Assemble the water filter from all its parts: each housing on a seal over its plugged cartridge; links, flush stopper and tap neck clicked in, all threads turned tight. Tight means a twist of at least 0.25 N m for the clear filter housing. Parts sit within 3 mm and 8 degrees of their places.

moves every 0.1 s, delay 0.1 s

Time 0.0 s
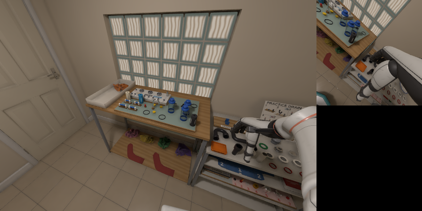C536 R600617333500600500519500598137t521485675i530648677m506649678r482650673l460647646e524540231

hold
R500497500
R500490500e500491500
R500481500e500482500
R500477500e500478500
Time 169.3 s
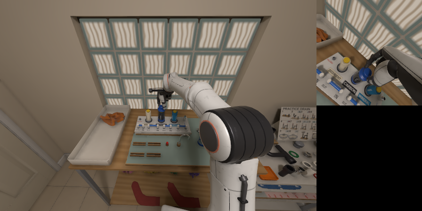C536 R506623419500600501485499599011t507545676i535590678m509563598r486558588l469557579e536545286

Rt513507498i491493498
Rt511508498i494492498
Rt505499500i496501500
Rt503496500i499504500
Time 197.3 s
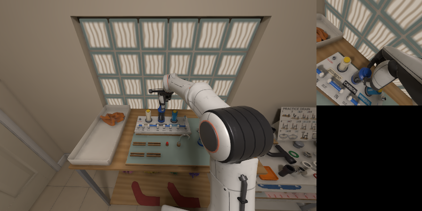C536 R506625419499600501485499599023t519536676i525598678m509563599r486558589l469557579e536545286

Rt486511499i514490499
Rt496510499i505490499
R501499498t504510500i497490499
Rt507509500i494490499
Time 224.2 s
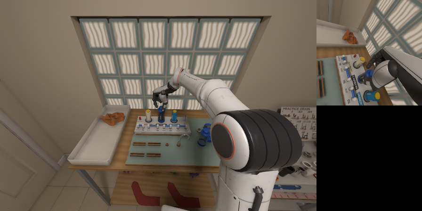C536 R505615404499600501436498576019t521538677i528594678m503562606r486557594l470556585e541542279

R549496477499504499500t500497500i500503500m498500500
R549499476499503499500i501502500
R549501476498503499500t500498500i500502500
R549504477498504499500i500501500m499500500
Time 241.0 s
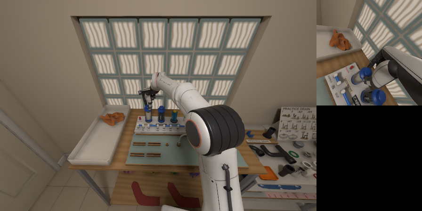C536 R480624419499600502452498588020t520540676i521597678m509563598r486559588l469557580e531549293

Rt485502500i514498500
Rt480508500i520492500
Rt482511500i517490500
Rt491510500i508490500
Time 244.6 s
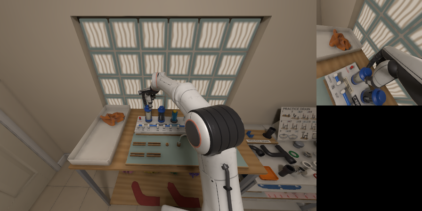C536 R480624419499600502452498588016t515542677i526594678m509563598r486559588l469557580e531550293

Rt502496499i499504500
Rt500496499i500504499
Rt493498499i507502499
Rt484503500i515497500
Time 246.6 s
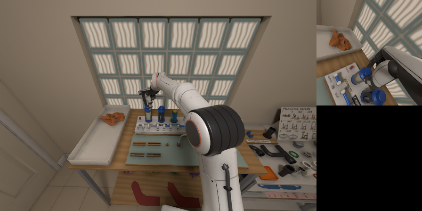C536 R480624419499600502452498588017t518542677i523595678m509563598r486559588l469557580e531549293

Rt501496500i499504500
Rt497497499i505502499
Rt488501500i513499500
Rt481507500i519494500
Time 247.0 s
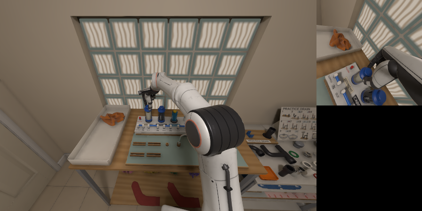C536 R480624419499600502452498588022t520538677i522599678m509563598r486559588l469557580e531549293

Rt481510500i518490500
Rt489511499i510490499
Rt499510499i501490499
Rt506510499i495490498
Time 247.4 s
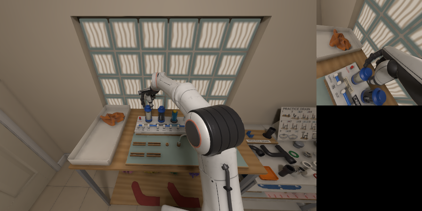C536 R480624419499600502452498588009t498546677i544590678m509563598r486559588l469557580e531550293

Rt508509500i494491499
Rt508505500i495495499
Rt509504500i495496499
Rt511503499i494497498
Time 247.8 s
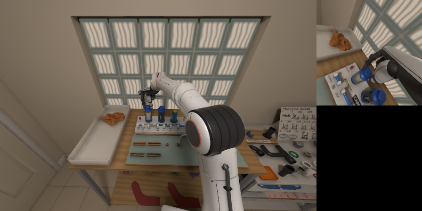C536 R480624419499600502452498588003t500550676i541585678m509563598r486559588l469557580e531549293

Rt512503499i492497498
Rt514503499i491497498
Rt515505499i490496498
Rt514506498i490495498
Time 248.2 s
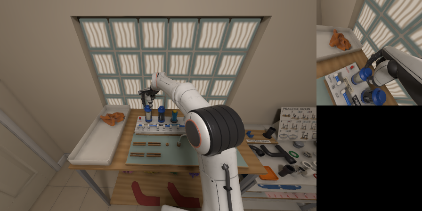C536 R480624419499600502452498588012t507545677i534591678m509563598r486559588l469557580e531549293

Rt513508498i492493498
hold
Rt504498499i497502499
Rt502496499i499504499
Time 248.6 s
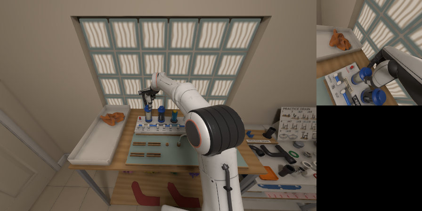C536 R480624419499600502452498588017t519541677i522595678m509563598r486559588l469557580e531549293

Rt499496499i502504499
Rt491499500i509501500
R501499499t483504500i517495500
Rt479510500i519490500
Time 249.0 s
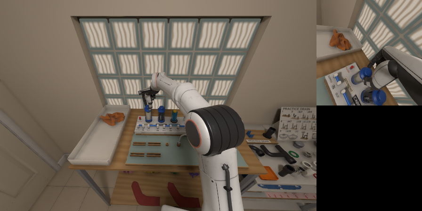C536 R480624419499600502452498588023t518537676i524599678m509563598r486559588l469557580e531549293

Rt485511500i513489500
Rt495510500i504491500
Rt504510500i497491499
Rt508510499i494491498
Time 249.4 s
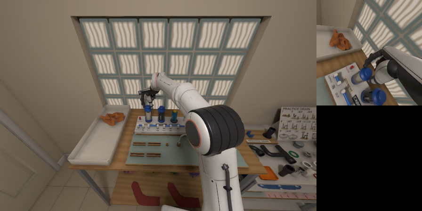C536 R480624419499600502452498588007t497548677i543588678m509563598r486559588l469557580e531550293

Rt509506500i496494499
Rt509504500i496495499
Rt510503499i494496498
Rt511503499i492497498
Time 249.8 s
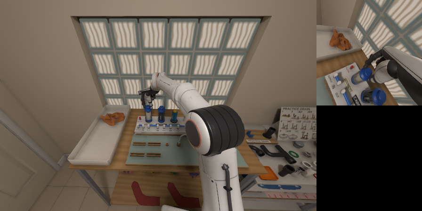C536 R480624419499600502452498588004t500550677i541586678m509563598r486559588l469557580e531550293

Rt513503499i491497498
Rt514504499i490496498
Rt515505498i491495498
Rt514507498i492493498
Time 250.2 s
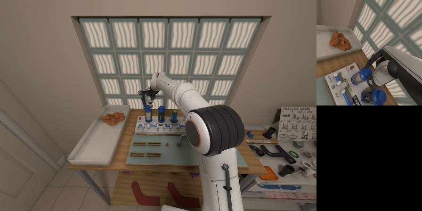C536 R480624419499600502452498588013t509544677i531593679m509563598r486559588l469557580e531550293

Ri494492498
Rt505499499i496501499
Rt502496499i498504499
Rt501496499i500504499
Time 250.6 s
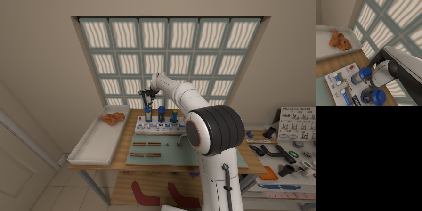C536 R480624419499600502452498588017t519541677i521596678m509563598r486559588l469557580e531549293

Rt494497500i506502500
R501499499t486502500i514498500
Rt480508500i520492500
Rt482511500i517490500
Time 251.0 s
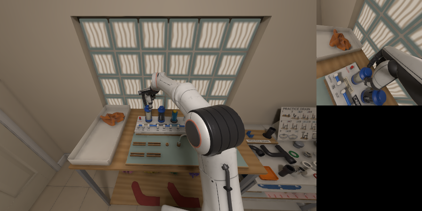C536 R480624419499600502452498588023t514537676i528599678m509563598r486559588l469557580e531549293

Rt491511500i508490500
Rt501510500i499491499
Rt507510499i494490498
Rt509506500
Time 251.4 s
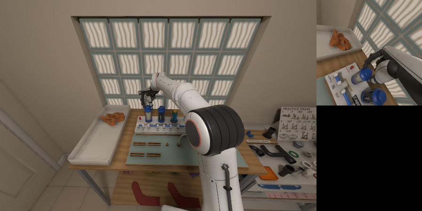C536 R480624419499600502452498588004t498550676i543587678m509563598r486559588l469557580e531550293

Ri495495499
Rt509504500i495496499
Rt511503499i493497498
Rt513503499i492497498
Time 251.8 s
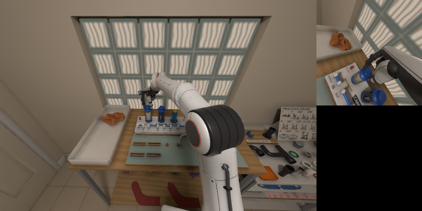C536 R480624419499600502452498588005t501550677i539587678m509563598r486559588l469557580e531550293

Rt515503499i491497498
Rt515505498i491495498
Rt514507498i491494498
Rt512508498i493492498
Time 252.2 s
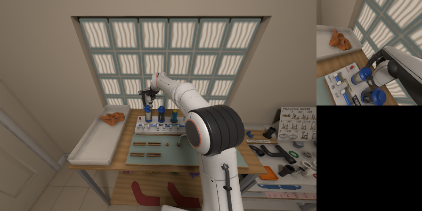C536 R480624419499600502452498588015t511543677i530594678m509563598r486559588l469557580e531550293

Rt506500500i494501500
Rt504497500i498503500
Rt502496499i499504499
Rt498497499i503503499
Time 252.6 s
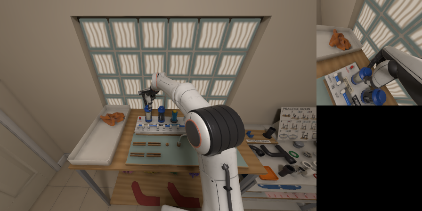C536 R480624419499600502452498588019t519540677i521597678m509563598r486559588l469557580e531549293

Rt489500500i511500500
Rt481505500i518495500
Rt480510500i519490500
Rt487511500i511490500
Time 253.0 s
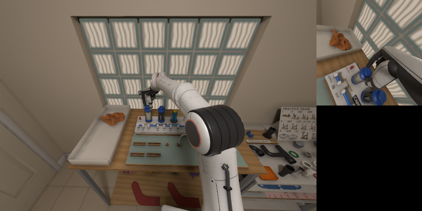C536 R480624419499600502452498588021t510539677i532598678m509563598r486559588l469557580e531550293

Rt497511500i502490500
Rt506511500i496490499
Rt508510499i494490498
Rt509505499i496495498
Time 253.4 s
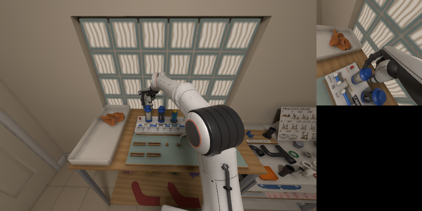C536 R480624419499600502452498588003t499550677i542586678m509563598r486559588l469557580e531550293

Ri495496498
Rt511503499i494497498
Rt512503499i493497498
Rt513503499i491497498
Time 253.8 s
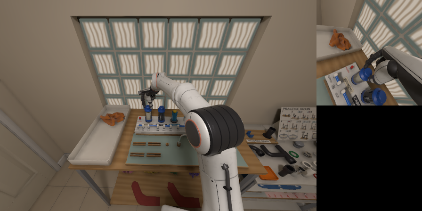C536 R480624419499600502452498588006t502548676i539588678m509563598r486559588l469557580e531550293

Rt514504499i490496498
Rt514506498i490495498
Rt514507498i492493498
Ri495492498
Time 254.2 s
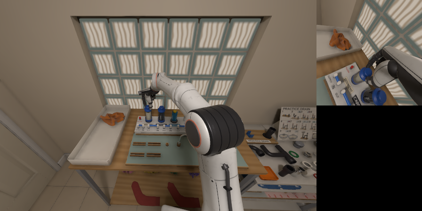C536 R480624419499600502452498588016t512542677i527594678m509563598r486559588l469557580e531550293

Rt506499500i497501500
Rt503496500i499504500
R500498498t500496500i501504500
Rt492498499i507502499
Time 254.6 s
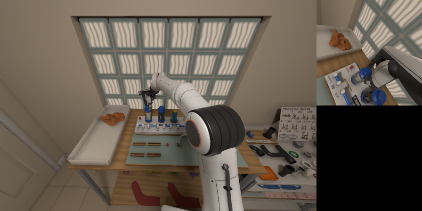C536 R480624419499600502452498588020t520540677i521597678m509563598r486559588l469557580e531549293

Rt483503500i515497500
Rt479509500i519491500
Rt484511500i515489500
Rt494511499i507490499
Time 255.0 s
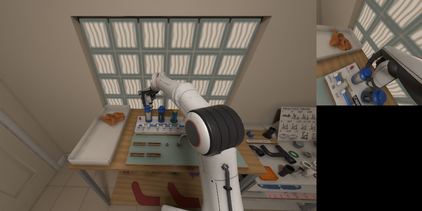C536 R480624419499600502452498588019t505540677i536596678m509563598r486559588l469557580e530550293

Rt503511499i498491499
Rt508510499i495491498
Rt508506500i495494499
Rt509505500i496495499
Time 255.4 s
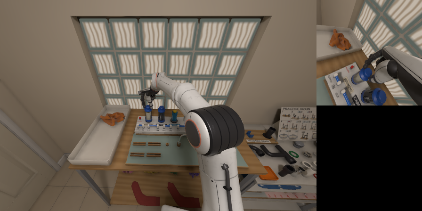C536 R480624419499600502452498588003t499551676i541585678m509563598r486559588l469557580e530550293

Rt510503500i495496499
Rt511503499i493497498
Rt513503499i491497498
Rt514504498i490497497
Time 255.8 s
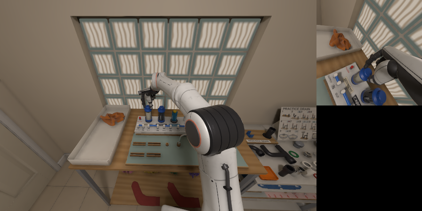C536 R480624419499600502452498588007t503547677i538588678m509563598r486559588l469557580e531550293

R501499498t515505498i490496498
Rt514507498i491494498
Rt512508498i493492498
Rt506499500i495500500
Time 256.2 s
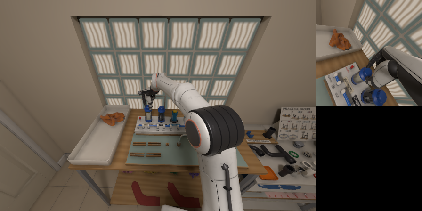C536 R480624419499600502452498588016t515542677i525595678m509563598r486559588l469557580e531550293

Rt503497500i498503500
Rt502496500i500504500
Rt496497500i505503500
R501499499t488501500i513499500
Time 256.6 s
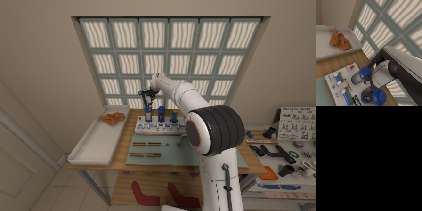C536 R480624419499600502452498588021t520539677i521598678m509563598r486559588l469557580e531549293

Rt480507500i519493500
Rt481511499i518490499
Rt489511499i510490499
Rt500510499i501491499
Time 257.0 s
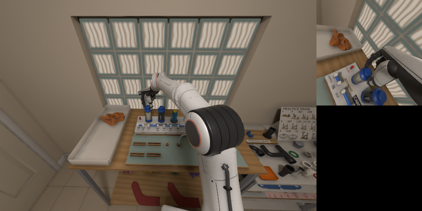C536 R480624419499600502452498588014t501543677i540593678m509563598r486559588l469557580e531550293

Rt506510500i495490499
Rt508509500i494491499
Rt508505500i495495499
Rt509504500i495496498
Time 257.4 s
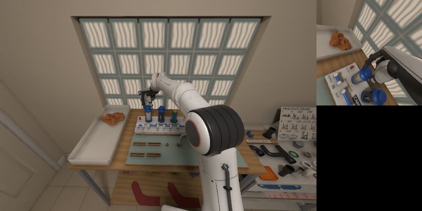C536 R480624419499600502452498588003t500551676i541585678m509563598r486559588l469557580e531550293

Rt511503500i494497498
Rt512503499i492497498
Rt514503499i491497498
Rt515504498i490496498
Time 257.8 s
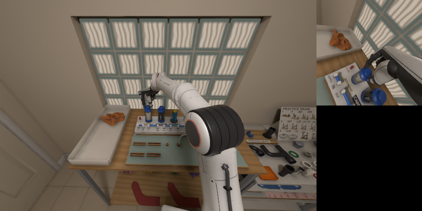C536 R480624419499600502452498588009t504547677i536590678m509563598r486559588l469557580e531550293

Rt515506498i491494498
Rt512508498i492493498
Rt510509498
Rt504498499i497502499
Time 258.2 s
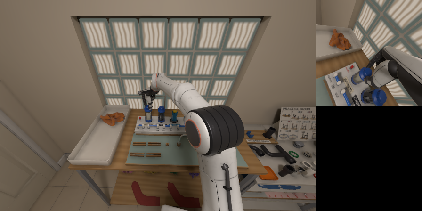C536 R480624419499600502452498588016t517542677i524595678m509563598r486559588l469557580e531550293

Rt502495499i499505499
Rt499496500i502504500
Rt491499500i509501500
R501499499t483505500i517495500
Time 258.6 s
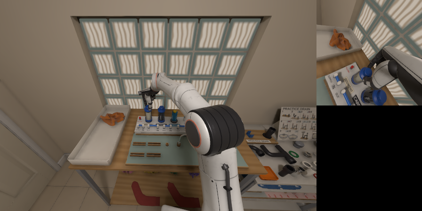C536 R480624419499600502452498588022t520538676i522599678m509563598r486559588l469557580e531550293

Rt479510500i519490500
Rt485511500i513490500
Rt495510500i504491500
Rt505510499i497491498
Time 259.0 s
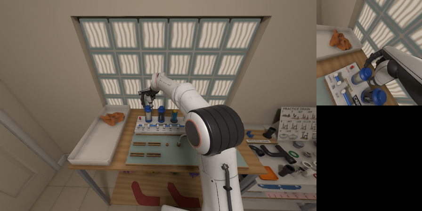C536 R480624419499600502452498588011t498545677i542591678m509563598r486559588l469557580e530550293

Rt508510499i494490498
Rt509506500i496494499
Rt509504500i496495499
Rt510503499i494496498
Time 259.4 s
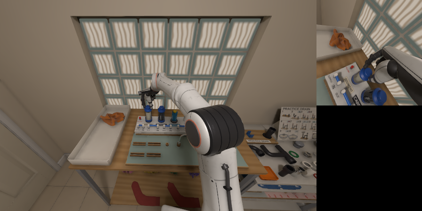C536 R480624419499600502452498588003t500551676i540586678m509563598r486559588l469557580e531550293

Rt512503499i493497498
Rt513503499i491497498
Rt515504499i491496498
Rt515506498i490495498
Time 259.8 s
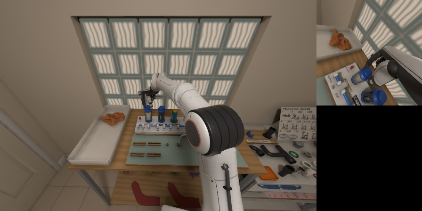C536 R480624419499600502452498588011t505545677i535591678m509563598r486559588l469557580e531550293

Rt514507498i491493498
Rt511509498i494492498
Rt505499499i496501499
Rt503496499i499504499
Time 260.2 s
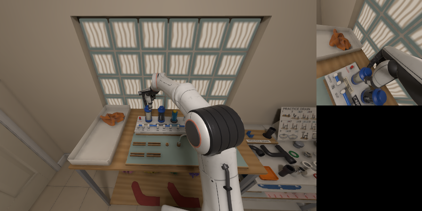C536 R480625419499600502452498588017t518541677i522595678m509563598r486559588l469557580e531550293

Rt501496499i500504499
Rt494498500i506502500
R501499499t485502500i514498500
Rt479508500i519493500
